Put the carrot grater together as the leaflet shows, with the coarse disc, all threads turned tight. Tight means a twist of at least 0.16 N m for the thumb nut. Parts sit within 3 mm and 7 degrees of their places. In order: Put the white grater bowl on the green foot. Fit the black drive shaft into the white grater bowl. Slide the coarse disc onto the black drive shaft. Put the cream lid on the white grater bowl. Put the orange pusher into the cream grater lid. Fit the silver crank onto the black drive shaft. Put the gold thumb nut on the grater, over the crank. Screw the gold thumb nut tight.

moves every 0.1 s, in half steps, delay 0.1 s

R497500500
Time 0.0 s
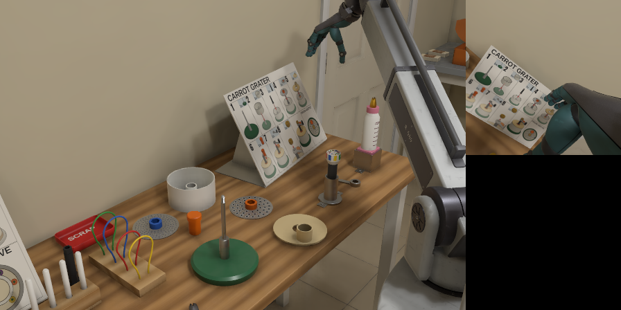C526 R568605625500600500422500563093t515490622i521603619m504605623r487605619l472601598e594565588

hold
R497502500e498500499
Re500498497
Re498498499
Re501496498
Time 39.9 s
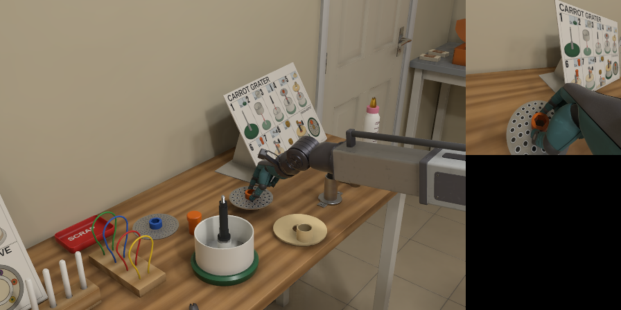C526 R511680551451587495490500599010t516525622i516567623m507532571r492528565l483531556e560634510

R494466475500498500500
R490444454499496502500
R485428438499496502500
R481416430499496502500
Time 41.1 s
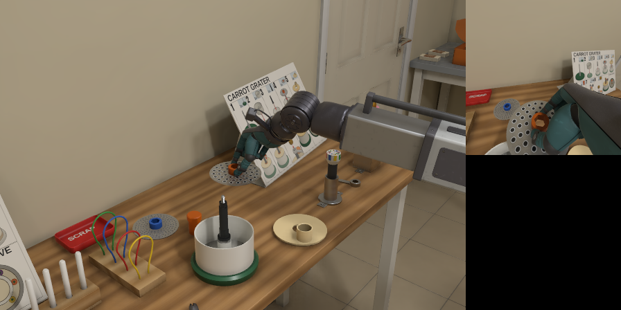C526 R499637507451586488481502598010t516525622i516567623m507532571r492528565l483531556e555599478

R468500407500494500500
R477514432500496500500
R489520461
R495514486500498500500
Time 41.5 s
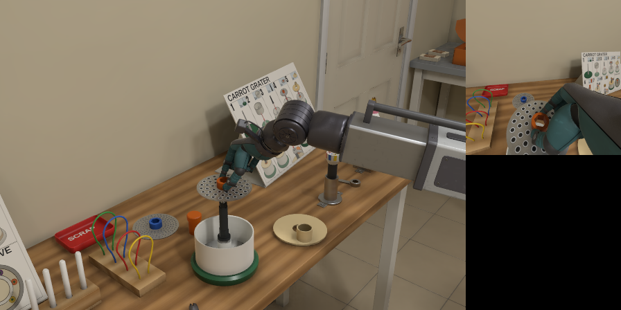C526 R493638489451586487477502597010t516525622i516567623m507532571r492528565l483531556e551599461

R498506499
hold
hold
Rt502514496i501487497m500500499r500501498
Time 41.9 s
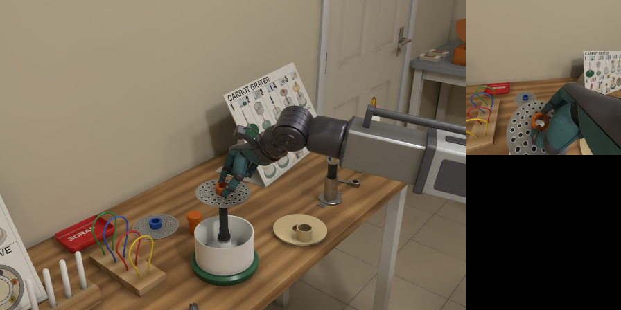C526 R493639488452587487477502597010t516525622i516567623m507532571r492528565l483531556e550600460

hold
R501498506
R502498507
hold
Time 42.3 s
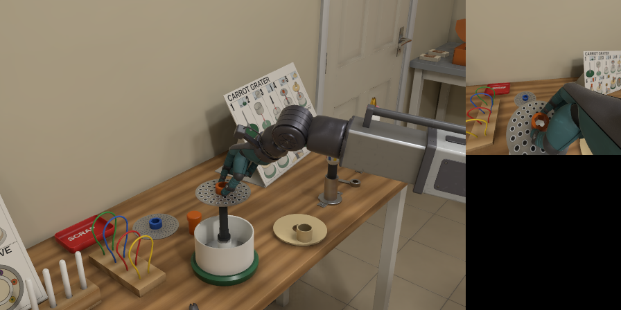C526 R493639489452587487477502597010t517525622i515567623m507532570r492529564l483531556e550599461

hold
hold
R500504503500496500500
R499510502503494500500
R500516503503496500500
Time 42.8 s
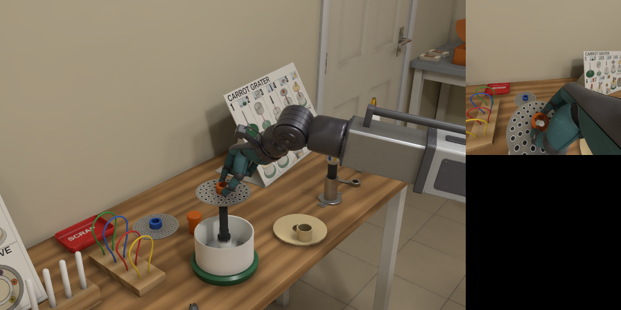C526 R493639489452587486475501597010t517525622i515567623m507532570r492529564l483531556e551600461

R502520501
R502522501
R500522503
R500518503
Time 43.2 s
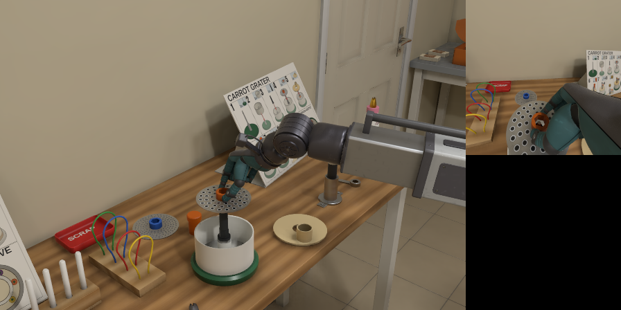C526 R493643489452587487474500596010t517525622i515567623m507532570r492529564l483531556e551603461

R500516503
R500518503
R502518504
R502516504
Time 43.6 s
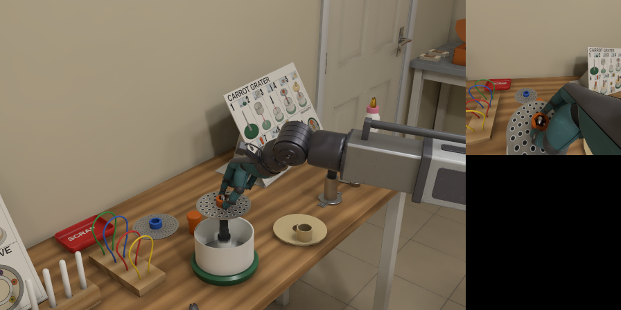C526 R493648489452587487474500596010t517525622i515567623m507532570r492529564l483531556e551607461

R500514503
Rt500514496
R500502503
hold
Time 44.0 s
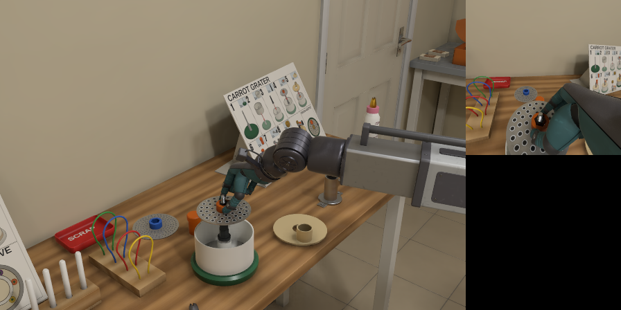C526 R493651489452587487474500596010t517525622i515567623m507532570r492529564l483531556e551609461

hold
R500500503500496500500
R500502503500494500500
R500514503500492500500
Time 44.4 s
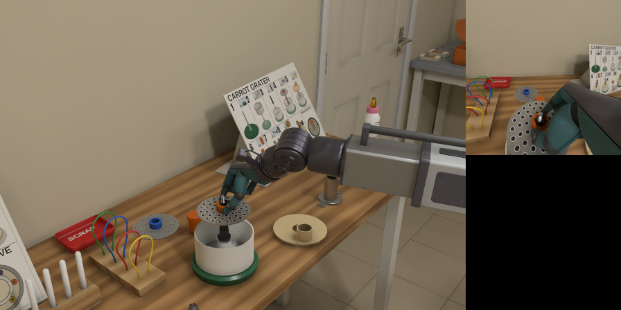C526 R493651489452587486473500596010t516525622i515567623m507532570r492529564l483531556e551609461

R499528502500490500500
R500540503501488498500
R499546504500484500500
R499540504500484500500
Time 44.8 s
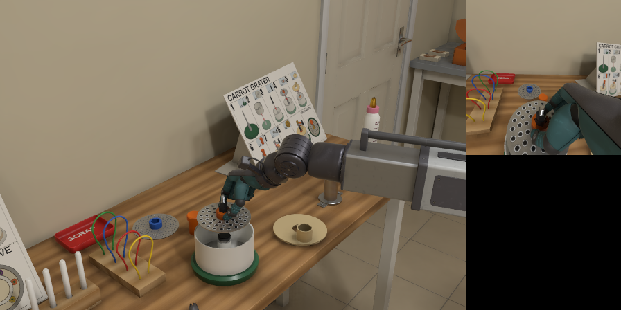C526 R493656489454587483466500594010t516525622i515567623m507532570r492529564l483531556e552614463

R502528504500490500500
R503518502498508499500
R503510500498526499500
R501506498500540500500
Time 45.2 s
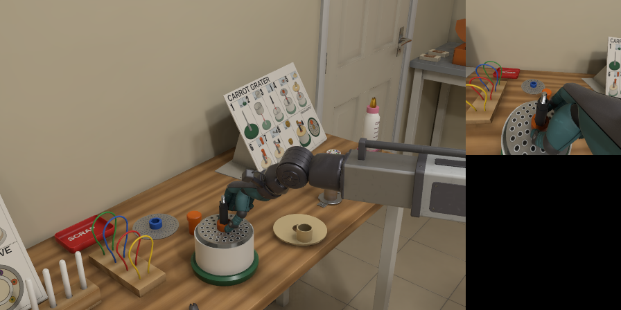C526 R493663489455587481461500592010t516525622i515567623m507532570r492529564l483531556e553620465

R501506498500544500500
R499510502500520500500t499514496
R499512504500492500500
R501514506500488500500
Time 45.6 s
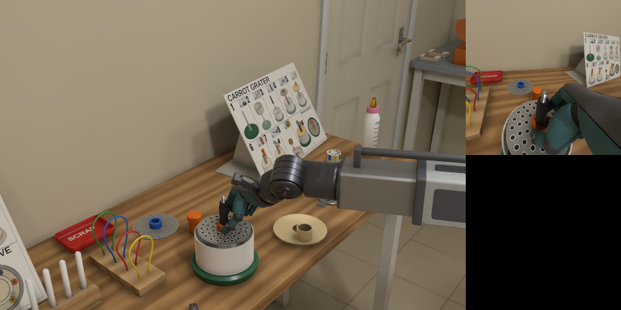C526 R493663489451587492484500599010t517525622i515567623m507532570r492529564l483531556e549620458

R499512504501494498500
R498512503t496514496
hold
hold
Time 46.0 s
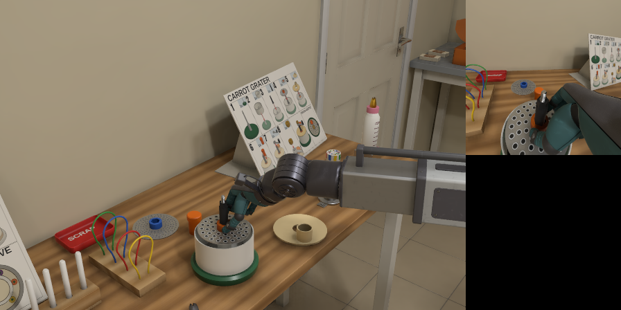C526 R493663489452587490478499597010t519525622i515567623m507532570r492529564l483531556e550620460

R498502503499500494500
R498494503500496493500
R499494504501480496500
R501496506500462497500
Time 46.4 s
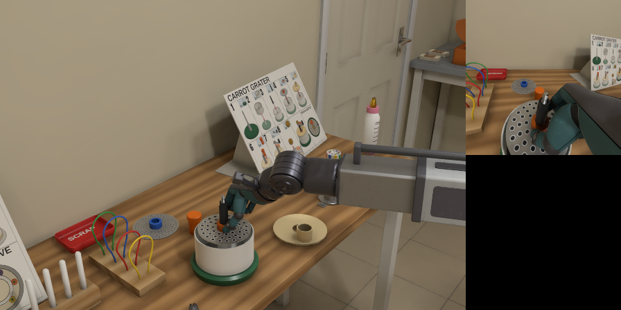C526 R493663489455588488475500597010t515525621i515567623m507532570r492529564l483531556e549619460

R500498507498454499500
R500498507500456500500
R501500506
R502504504499498502500
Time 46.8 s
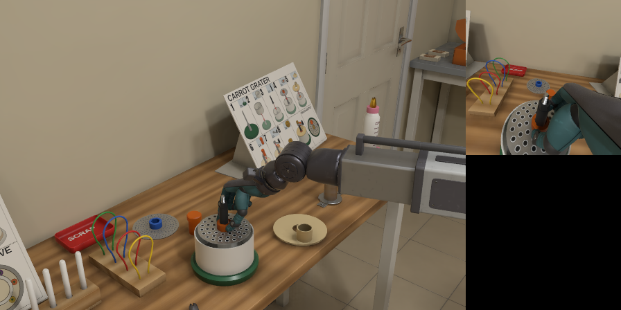C526 R493663489461589475447500585010t515525621i515567623m507532570r492529564l483531556e553619469

R503506502499516502500
R503504500500528500500
R503502500500534500500
R503502500500532500500
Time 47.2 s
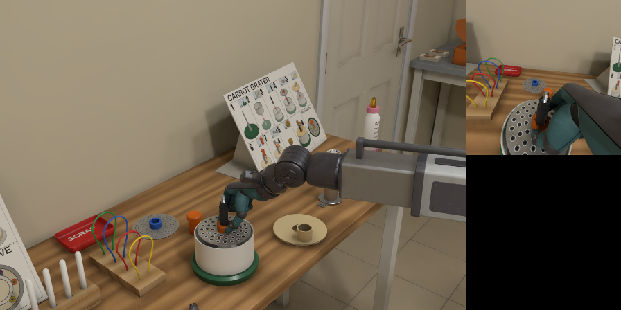C526 R493664489458589481459501591010t515525621i515567623m507532570r492529564l483531556e552619466

R502506504500510500500
R501508506500488500500
R501506506500486500500
hold
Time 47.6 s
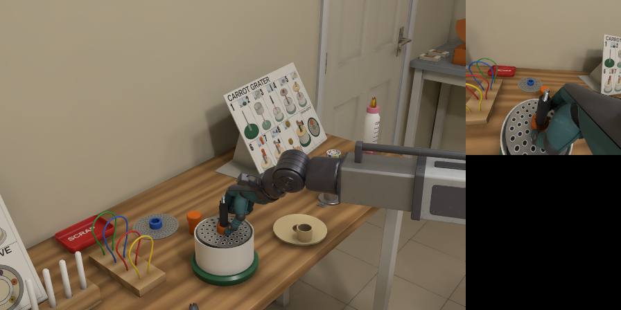C526 R493665489457588482463501593010t515525621i515567623m507532570r492529564l483531556e551620464

hold
hold
R500500503500502497500
R500500503499506494500
R500506503499508494500
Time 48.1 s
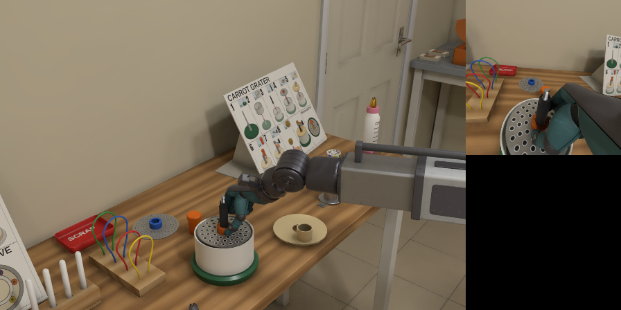C526 R493665489457589482463501593010t515525621i515567623m507532570r492529564l483531556e551620464

R499512502499508494500
R499516502
R500514503
hold
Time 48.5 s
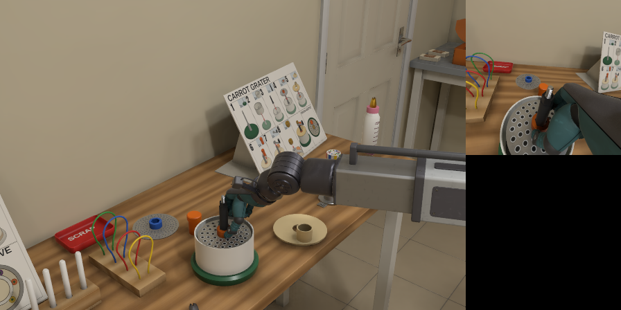C526 R493667489460590484468503595010t515525621i515567623m507532570r492529564l483531556e549621463

hold
R500504503
hold
Rt500510497i501490498
Rt500504499i501497499r500500499
R500502503t500499500i500501500r500500501
Rr499500500
R500498503t500499500i500501500r500500499
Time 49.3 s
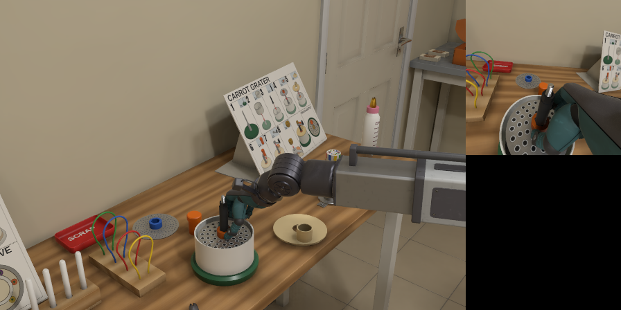C526 R493668489460590484468503595012t515524621i516568623m507532570r493529565l483531556e549622463

R500486503r500500499
R500472503t500497500i500503500
R505470504500504500500t500493500i500507500m500500504r500500503l500500503
R512476507500510497500i499508500m500501507r499501506l499500505
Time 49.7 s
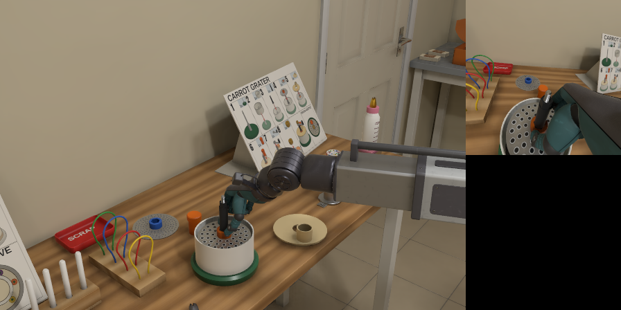C526 R493664489460590484468503595015t515521621i516571623m507532570r493529565l483531557e549619463

R530482513502520491500t500496500m500502511l499501510
R547486521504532485500i500503500m499502510l500500506
R559486525505540484500m499503508r500501503
R562484528503544482500m500502506r500501503l500501502
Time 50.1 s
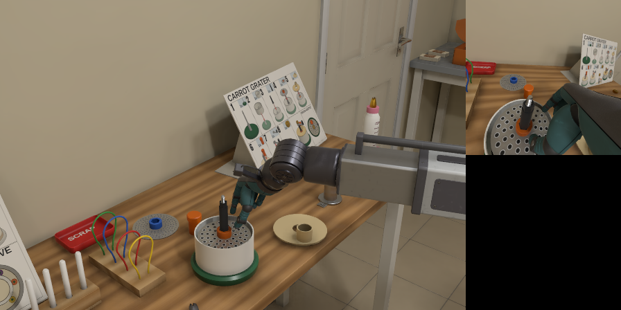C526 R501660492464593493486503599025t515516622i515578623m506534582r492530572l482531564e549614461

R564484529501546483500m500501503r500501503l500501503
R560484526499544484500m500501502r500501503
R549486522498534486500r500501503l500501502
R531492516497522490500l500501502
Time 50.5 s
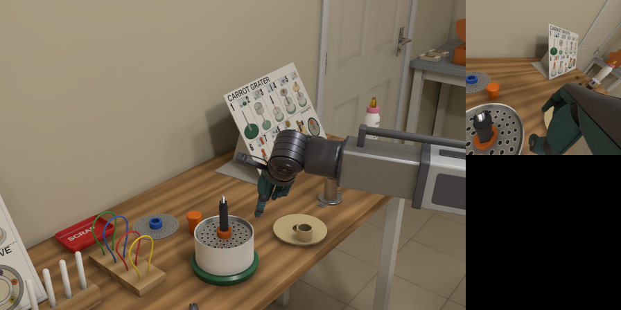C526 R516656499476597503521502598026t515516622i515578623m506536586r492531576l482532567e549609461

R515496509499512494500l500501503
Rl500500503
Rl500500501
Rl500500501
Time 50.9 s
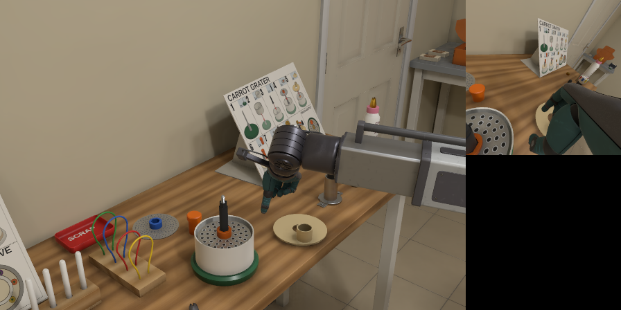C526 R518656500478597505526501596026t515516622i515578623m506536587r492532578l482532570e549608461

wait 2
Rt500499501i500502501m500500501
Rt500494501i501508500m499505508
Rt500485501i504516498m498525528
Rt500479500i504519496m498544533
Rt500480499i506517496m501555524
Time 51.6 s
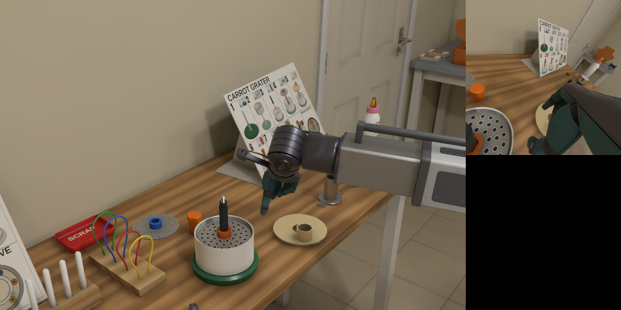C526 R518656500478598504526501596040t515510623i517587623m505543599r492532578l482532570e548608461

Rt500488499i505510497m502540510
Rm502526501
Rm501512500
hold
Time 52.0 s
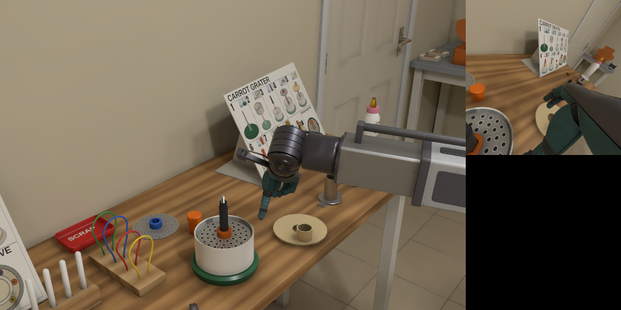C526 R518656500478598504526501596093t515491622i523604619m506599623r492532578l482532570e548608461

R506504505500504500500t500504500i500497502m500494500
R515512509500510497500t500507500i500494503m500489500
R529522515498520493500t500510500i500491503m500489500
R544532521494532488500t500510500i500491503m500491500
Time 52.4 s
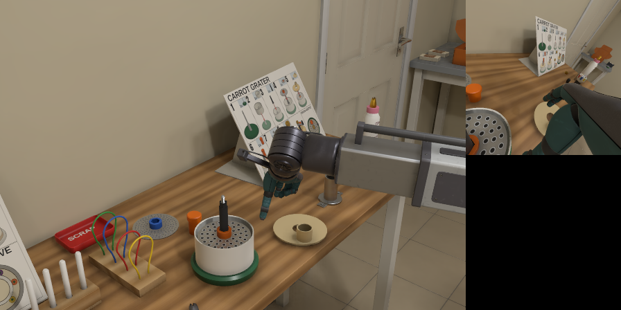C526 R519657500479598505530501595090t515494622i524601620m506598623r492532578l482532570e548609462

R554538529494538485500t500511500i500491502m500496500
R558540530494540485500t500504500i500495501m500496500
R558542530491542485500t500503500i500495501m500497500
R558542530491542485500
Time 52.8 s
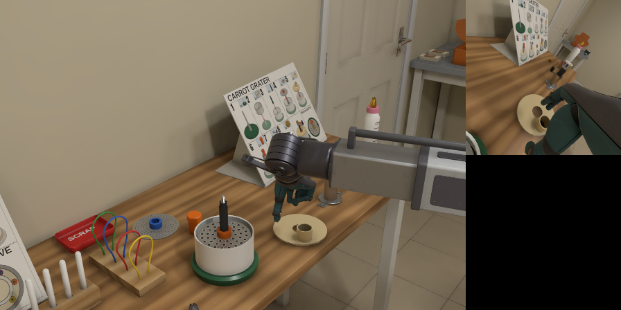C526 R532666506491599505557501582069t515505622i523590623m506589623r492532578l482532570e547616470

R549534525491534488500t500502500
R535526520492526491500t500506500i500498500m500496499r500499499l501500500
R520514513496516495500t500499500i500502500m500500499r499500500l500500501
R508506506t500501500i500501500m500499500
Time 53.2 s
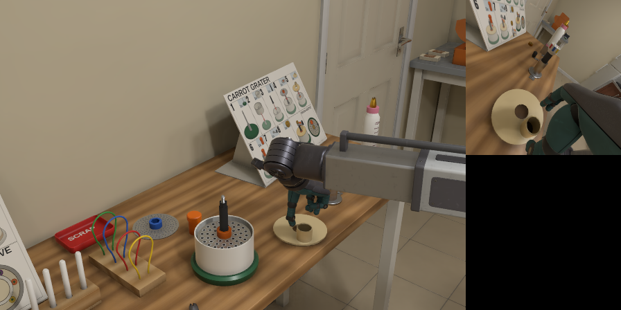C526 R541672510499600500574501567063t515508622i523587623m506587623r492531578l482532570e546620477

Rt500499500m500502500
R500500500498500499500i500499500
Rm500501500
R500500503
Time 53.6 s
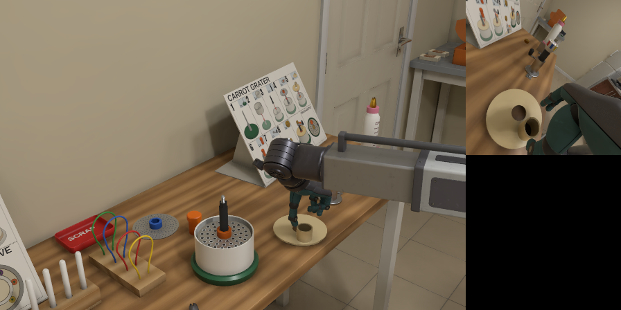C526 R543673510500600500576500565064t515509622i523588623m506587623r491532578l481532571e546621478

R500508503t500504500i500498500m500496500
R500520500t500505500i500495500m500495500
R500532500m500495500
R500540500i500496500m500495500
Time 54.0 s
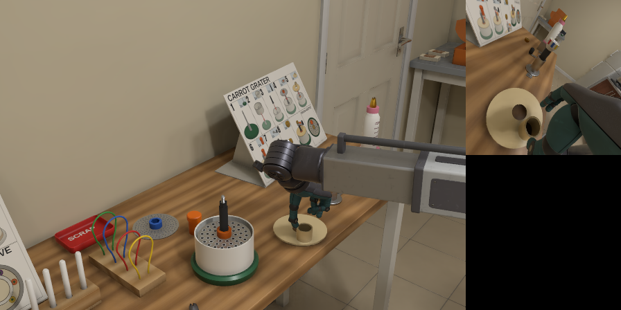C526 R543675510500600500576500565058t515511622i523585623m506584623r491532578l481532571e546623478

R500536500i500496500m500495500
R500524500t500501500i500496500
R500512503t500502500i500497500
R500506503t500503500
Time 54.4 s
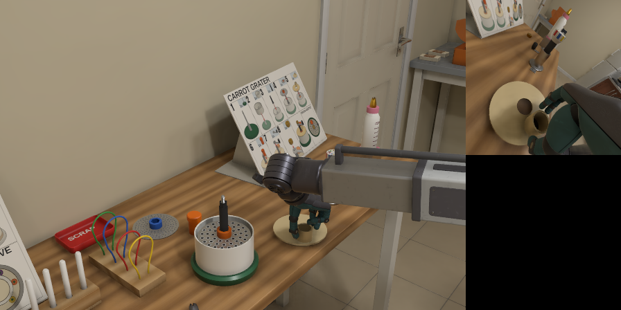C526 R543682510500600500576500565050t515514622i523579623m506578623r491532578l481532571e546629478

Ri500499500m500498500l501500500
Rt500507499i500496500m500495500r501499497l501500498
Rt499501500i500499500m500501500r500500499l501500500
Rt499503500i500497500m500498500
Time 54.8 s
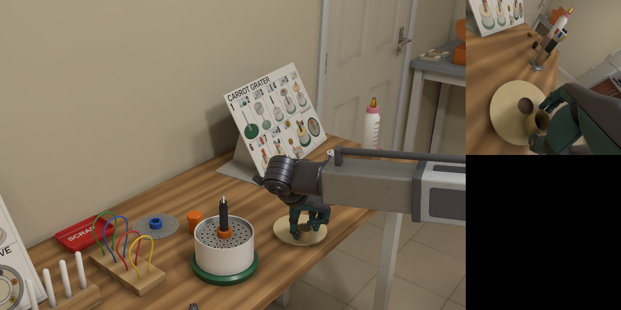C526 R543683510500600500576500565044t516518622i523577623m506576623r491531578l482532570e546630478

Rt500503500i500495500m500496500r500500501
Rt500504500i500494500
R500502503t500504500i500494500m500495500
Rt500499500i500498500m500495500
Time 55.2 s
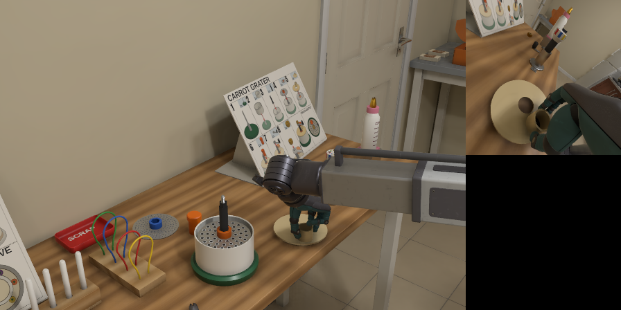C526 R543683510500600500576500565036t515521622i523572623m506572623r491531578l482532570e546630478

Rt500499500m500495500
Rt501507498i500495499m500499499r500500499
Rt501514497i500493499m500498499r500499496l501500497
R500494500t501512497m500499499l502499496
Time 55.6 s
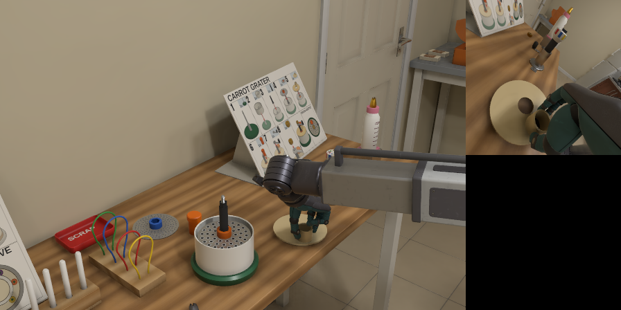C526 R543683510500600500576500565034t515520622i524570623m506569623r491531578l482532570e546630478

R500482500t501512498i499493499m500497499r500499496
R500468503m500496499r500499496l502499496
R500456503r500499496l501499496
R502462501i499492499r500499496l501499496
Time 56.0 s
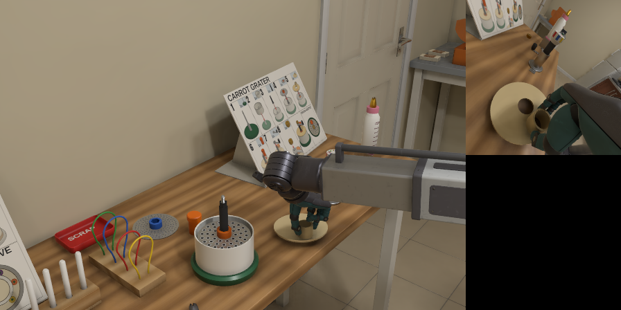C526 R542680510500600500576500565033t515522622i524570623m506570623r492530574l483531566e546627478

Rt501513497i499491499m500495499r500499496l501500496
R500496503t502515496i499490498m500494498r500499496
Rt502516496r500499496l501500498
Rr500499496l500500498
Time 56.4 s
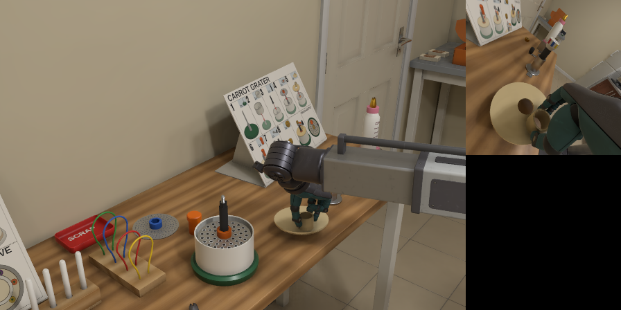C526 R543675510500600500576500565032t515522622i524570623m506569623r492529570l484530560e546622478

R499494502500494500500r500500496
R492482504500482500500l500501499
R485466506502466501500
R481450508502450501500r500500497l500501499
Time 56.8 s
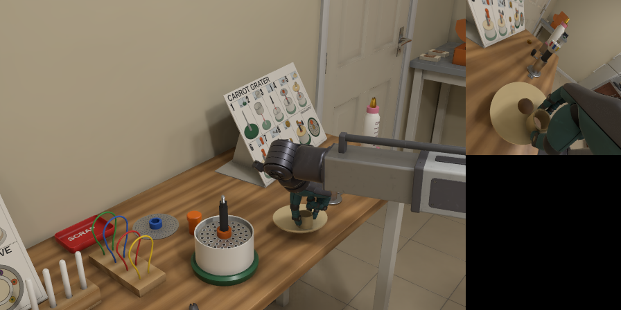C526 R541672510500600500569500572032t515522622i524570623m507569622r492528566l483530557e548619476

R478440509502440501500
R475440509503438502500
R473440509503436502500
R473440509502434504500
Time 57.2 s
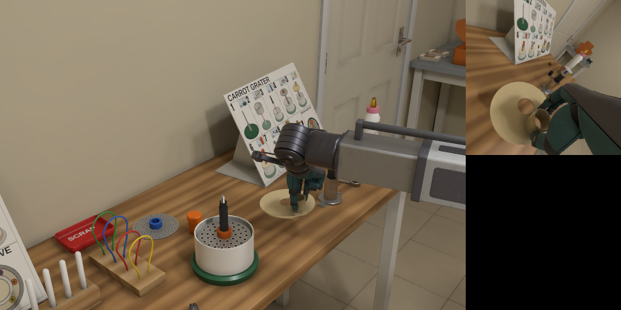C526 R536659512499600501531500595032t515522622i524570623m507569622r492528564l483531556e555608473

R472444506502434504500
R471446505502436504500
R469446504499434504500
R469450504499434504500
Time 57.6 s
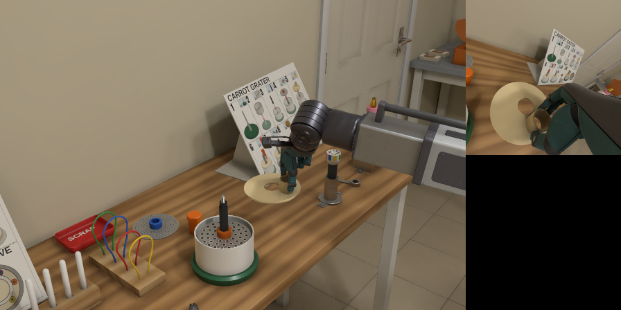C526 R530648512497600501488499599032t515522622i524570623m507569622r492528564l483531556e561601474

R468454503499434504500
R464458500499432504500
R462462496499432504500
R461464495498432503500
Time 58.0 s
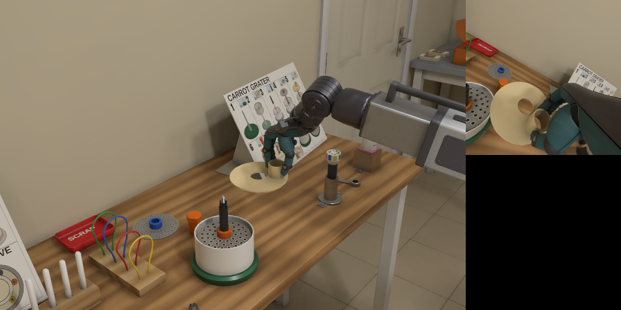C526 R523638512496600498441499581032t515522622i524570623m507569622r492528564l483531556e565593480

R459470494498432503500
R456474491496432505500
R454480487496432502500
R453486486496432502500
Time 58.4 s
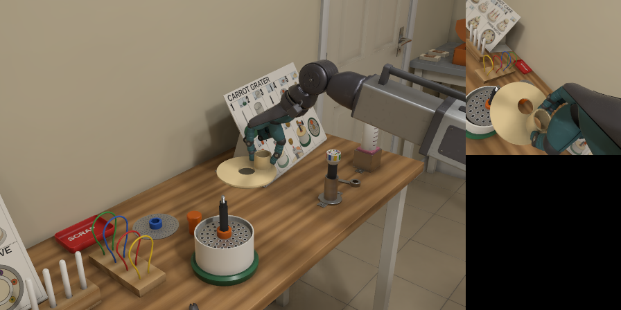C526 R514632510496600495409498542032t515522622i524570623m507569622r492528564l483531556e563587490

R449490481496430502500t503516496i498490498
R447496480497432500500
R446502476497432498500
R445510473497434498500
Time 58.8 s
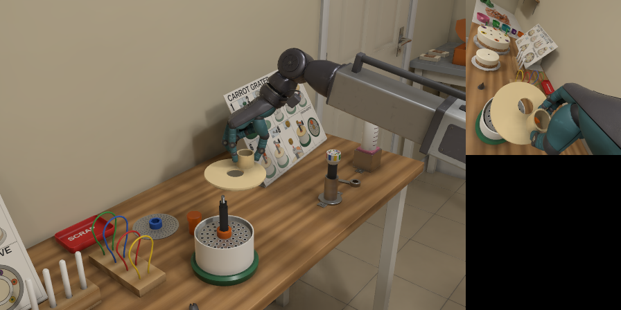C526 R503629506499600493400499492032t516522622i524570623m507569622r492528564l483531556e551585501

R453514476497444500500
R465518483497460500500
R480516490498476499500
R492508497
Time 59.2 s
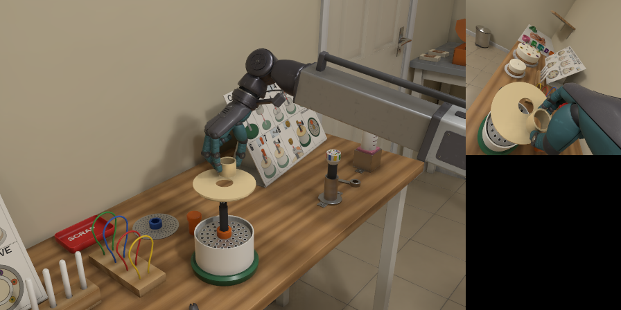C526 R494632501503600493412499452032t516522622i524570623m507569622r492528564l483531556e535587507

hold
hold
hold
hold
R500504503498496499500
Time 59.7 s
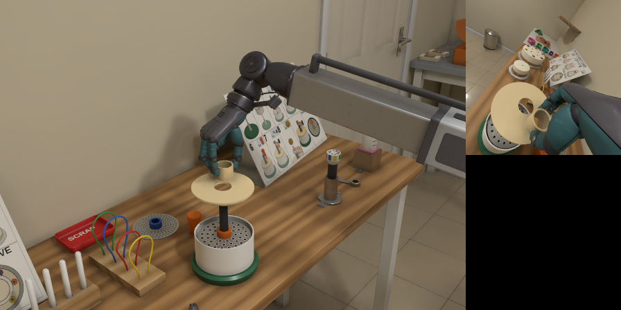C526 R493633500504600493414500449032t516522622i524570623m507569622r492528564l483531556e533587507

R499514502497494498500
R498530503
R499546502
R500560503
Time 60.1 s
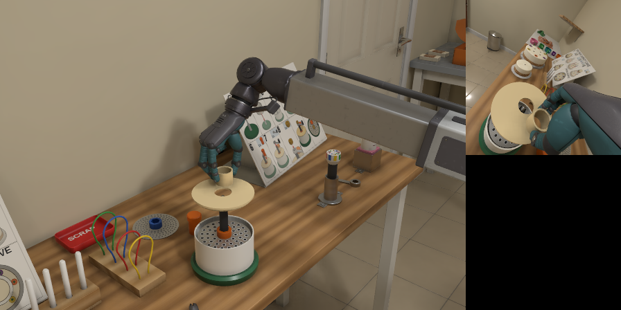C526 R492638500505599492415500447032t516522622i524570623m507569622r492528564l483531556e532591509

R502568501
R502564501t501516496m500496499
R502554501
R500538503
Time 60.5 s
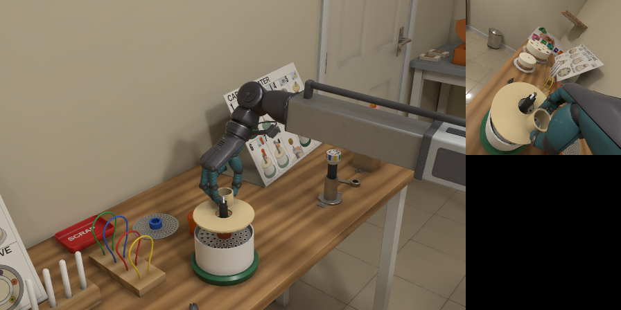C526 R492652500505599491415500447032t516522622i524570623m507569622r492528564l483531556e532603508

R500524503
R502512501
hold
hold
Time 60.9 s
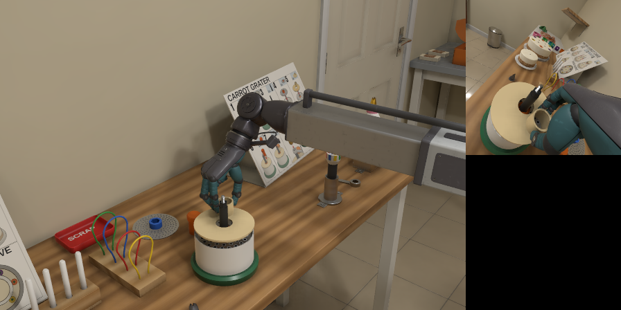C526 R492657500505600492415500447032t515522622i524570623m507569622r492528564l483531556e532608508

hold
R502502501
R502508501502500501500
R500512500
R500514500
